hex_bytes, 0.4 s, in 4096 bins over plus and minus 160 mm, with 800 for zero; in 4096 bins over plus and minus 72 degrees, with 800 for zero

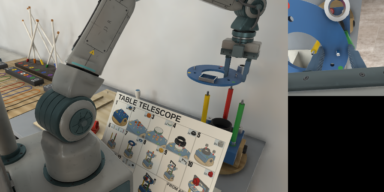R 313 277 702, 0 100 0, 84 0 -54, 47. Base. Camera 619, 0 45 89, 100 -1 0

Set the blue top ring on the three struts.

7E4A689A0800800800A88800800800
